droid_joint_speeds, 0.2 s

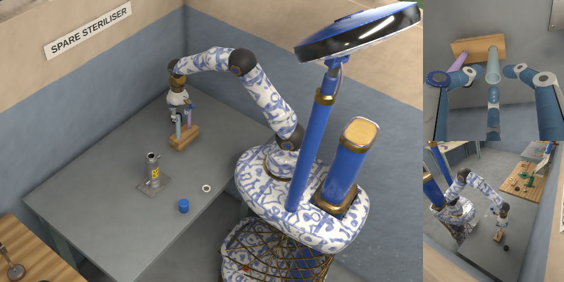R joints -17 33 -14 94 9 54 -52, 551 54 195, 1 0 -100, 63 78 0, 32, tips 0 -25 146, 20 12 146, -21 12 146. Torso joints 564. Base. Camera -307 1059 1462, 38 -56 -73, -80 -59 4

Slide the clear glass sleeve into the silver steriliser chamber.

[0.00, 0.03, 0.01, 0.03, 0.01, -0.06, 0.00, 0.82, 0.000, 0.021, 0.003, -0.016, -0.012, 0.003, 0.016, -0.011, 0.003, 0.000, 0.000, 0.000, 0.00]
